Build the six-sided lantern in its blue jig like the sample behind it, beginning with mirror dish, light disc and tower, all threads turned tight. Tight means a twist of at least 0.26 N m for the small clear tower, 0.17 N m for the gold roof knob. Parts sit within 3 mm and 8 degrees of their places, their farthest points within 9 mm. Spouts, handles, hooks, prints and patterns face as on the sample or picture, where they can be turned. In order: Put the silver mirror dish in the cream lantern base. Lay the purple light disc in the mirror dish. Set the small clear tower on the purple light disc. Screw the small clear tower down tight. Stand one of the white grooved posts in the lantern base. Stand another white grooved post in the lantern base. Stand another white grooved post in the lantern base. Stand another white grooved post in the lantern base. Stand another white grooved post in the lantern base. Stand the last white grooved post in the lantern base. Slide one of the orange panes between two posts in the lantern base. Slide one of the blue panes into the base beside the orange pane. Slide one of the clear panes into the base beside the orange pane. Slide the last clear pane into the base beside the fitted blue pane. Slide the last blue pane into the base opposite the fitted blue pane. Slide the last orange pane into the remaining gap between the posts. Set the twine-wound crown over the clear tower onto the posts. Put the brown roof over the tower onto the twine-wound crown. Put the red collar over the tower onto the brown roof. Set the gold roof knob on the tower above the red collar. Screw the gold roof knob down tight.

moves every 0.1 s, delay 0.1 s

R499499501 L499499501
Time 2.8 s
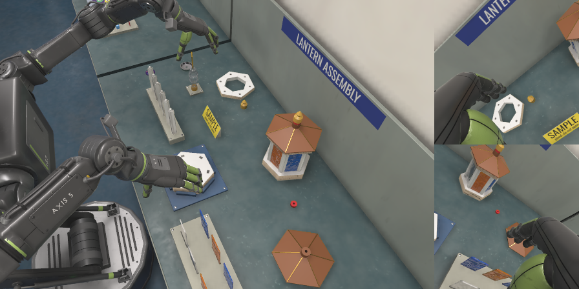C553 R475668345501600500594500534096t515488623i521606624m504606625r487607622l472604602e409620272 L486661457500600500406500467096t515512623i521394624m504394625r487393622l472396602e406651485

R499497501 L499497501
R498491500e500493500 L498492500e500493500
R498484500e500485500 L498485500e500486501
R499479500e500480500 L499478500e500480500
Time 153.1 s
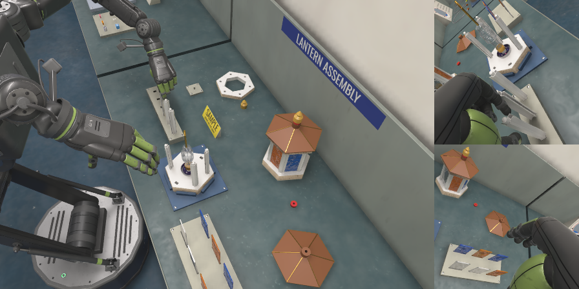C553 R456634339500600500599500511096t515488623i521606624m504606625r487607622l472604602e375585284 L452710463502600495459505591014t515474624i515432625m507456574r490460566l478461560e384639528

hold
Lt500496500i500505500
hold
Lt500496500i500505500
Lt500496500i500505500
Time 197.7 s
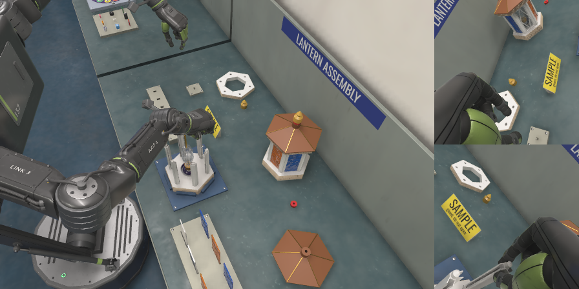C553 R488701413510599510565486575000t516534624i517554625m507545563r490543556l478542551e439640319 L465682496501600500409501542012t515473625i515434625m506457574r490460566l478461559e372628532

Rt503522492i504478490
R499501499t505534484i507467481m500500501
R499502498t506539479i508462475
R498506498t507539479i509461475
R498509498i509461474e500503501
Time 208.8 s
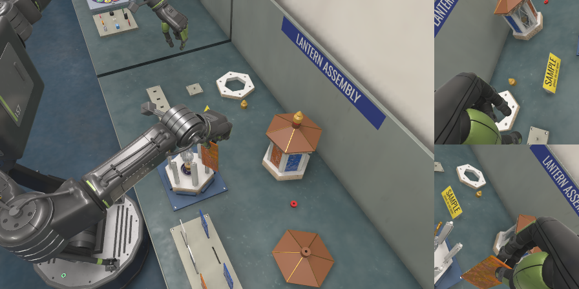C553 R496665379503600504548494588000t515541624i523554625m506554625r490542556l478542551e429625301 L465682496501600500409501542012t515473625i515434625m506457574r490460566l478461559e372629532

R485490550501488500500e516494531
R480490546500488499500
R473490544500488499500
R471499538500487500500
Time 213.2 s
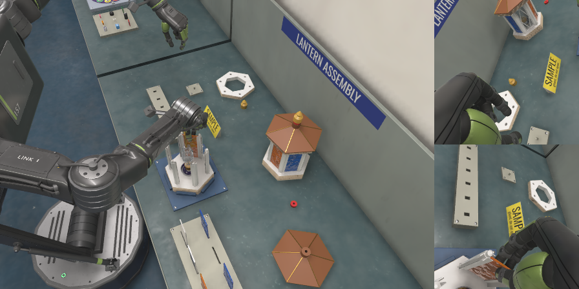C553 R479706414499600490510510599000t515540624i524554625m506553625r490543556l478542551e442641330 L465682496501600500409501542012t515473625i515434625m506457574r490460566l478461559e372628532

R499491498t500496500i500505500m500505500
R500480498t500492500i500510500m500509500r500498503l500499504
R504469494501503499500i500507500m500506500r500499503l500499503
R509465487501506499500i500504500r500498506l501498505
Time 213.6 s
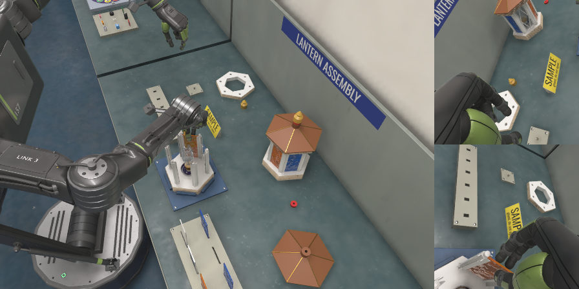C553 R480702413499600490510510599010t515535624i524560625m506559625r490542557l478541552e442639329 L465682496500600500409501542012t515473625i515434625m506457574r490460566l478461559e372628532

R518476476502511500500m501501500r500499504l500500503e497486484
R525489467503516500500l500500503
R523497459503518499500r500500502l500500502
R516501456502518498500r500500502
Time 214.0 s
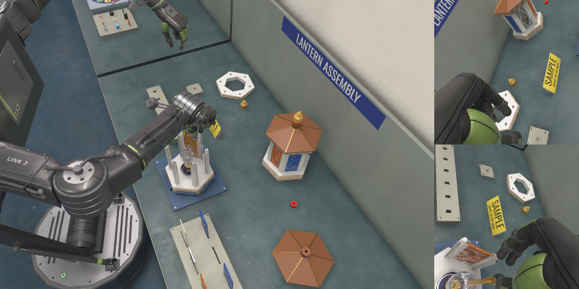C553 R487692404498600493526507596018t515530624i524564625m506563625r490541562l478540556e440633322 L465682496501600499409501542012t515473625i515434625m506457574r490460566l478461559e372628532

R509502454502517498500r500500502l500500501
R505502453502517498500r500500502l500500501e483496466
R502502452502518498500e480494465
R500502453502518498500e479498467
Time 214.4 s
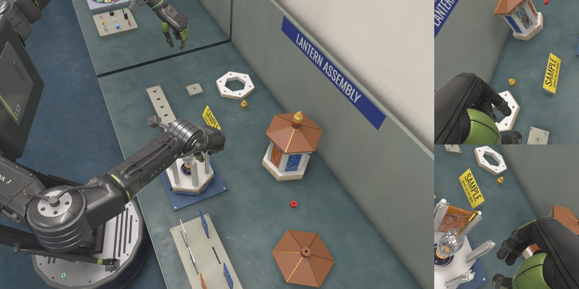C553 R493693384500600497551503586018t515530624i524564625m507563625r490541565l478540558e433632306 L465682496501600500409501542012t515473625i515434625m506457574r490460566l478461559e372628532

R500502452502518498500e477497469
R499504452502517499500l501499501
R499506456502517499500
R500508461502518498500
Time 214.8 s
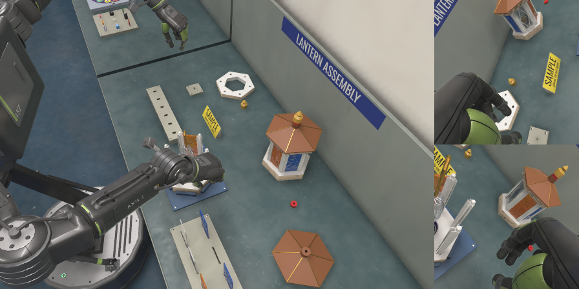C553 R493695363502600500573498569018t515530624i524564625m507563625r490541566l478540559e423632292 L465682496500600500409500542012t515473625i515434625m506457574r490460566l478461559e372629532

R499518468502517498500
R499523476501516498500
R499524486501512498500
R499520495501507499500
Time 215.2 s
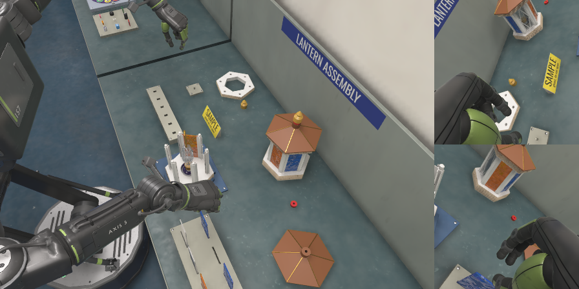C553 R493702349505600502588494547018t515530624i524564625m507563625r490541566l479539560e415635285 L465681496501600500409501542012t515473625i515434625m506457574r490460566l478461559e372629532

R499511499
R499503500
hold
hold
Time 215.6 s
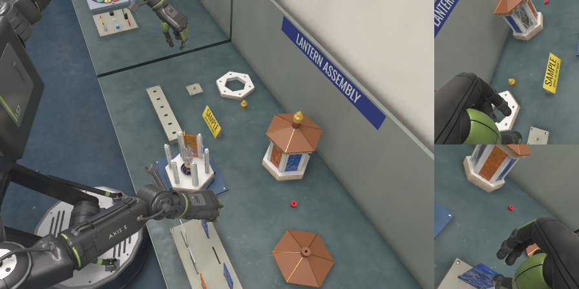C553 R493708348506600503591493542018t515530624i524564625m507563625r490541566l479539560e415638285 L465682496501600500409501542012t515473625i515434625m506457574r490460566l478461559e372629532

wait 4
R499499500
hold
hold
R499505500
R498512499
R498514499
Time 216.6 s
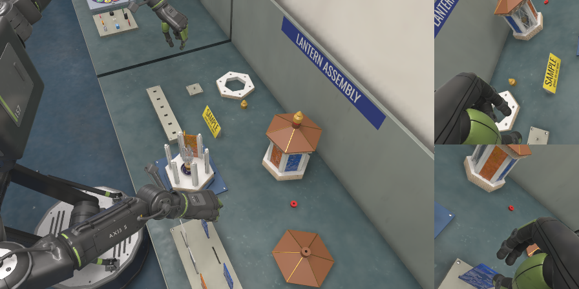C553 R493709348506600503591493542018t515530624i524564625m507563625r490541566l479539560e416638285 L465681496501600500409501542012t515473625i515434625m506457574r490460566l478461559e372629532

R498511499
R499506499e502500502
hold
hold
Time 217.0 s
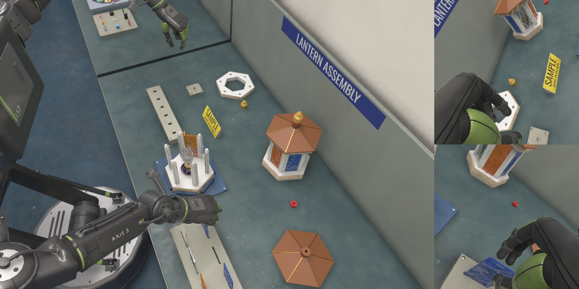C553 R493714348506600503591493542018t515530624i524564625m507563625r490541566l479539560e416640286 L465681496501600500409501542012t515473625i515434625m506457574r490460566l478461559e372629532

R498500499499501500500
hold
R499499500
Rt500505500i500496500m500496500
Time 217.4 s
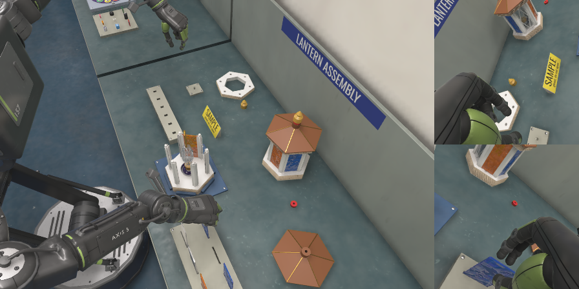C553 R493714348507600502591493541018t515530624i524564625m507563625r490541566l479539560e416640286 L465682496501600500409501542012t515473625i515434625m506457574r490460566l478461559e372628532

hold
Rt500505500i500495500m500496500
Rt500505500i500495500m500495500
Rt500504500i500495500
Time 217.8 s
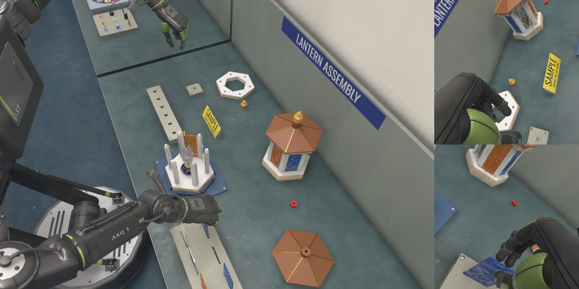C553 R493714348507600502591493541010t515535624i524560625m507559625r490541566l479539560e416640286 L465682496501600500409501542012t515473625i515434625m506457574r490460566l478461559e372628532

Rt500505500i500495500m500495500
Rt500505500i500495500m500495500
Rt500502500i500495500m500495500
Rt501506498i499498499m499499499
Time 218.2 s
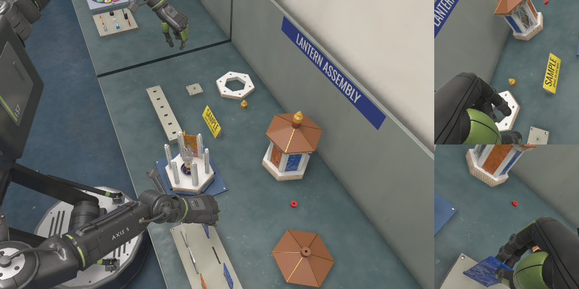C553 R493714348507600502591493541000t515539625i524554626m507554626r490541566l479539560e416640286 L465682496501600500409501542012t515473625i515434625m506457574r490460566l478461559e372628532

Rt501512495i498496497m499497497r500500497l500500498
R499498499t502516493i498495497m499495496l501500497
R499490500t502514494r500500497
R499480500t502513495i499493497m500493497r500500497l501501497
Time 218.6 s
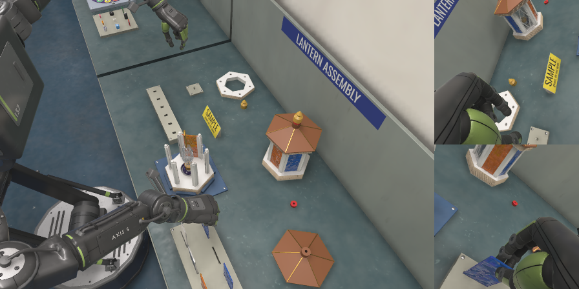C553 R493714348506600502591493541000t515541624i523554625m506554625r490541564l479539558e416640286 L465682496501600500409501542012t515473625i515434625m506457574r490460566l478461559e372628532

R499472500500502500500r500500497
R499466500500505500500r500500497l500500498
R499457500500510500500r500500497l500500498
R498449501500514500500e499481499 Le500500500
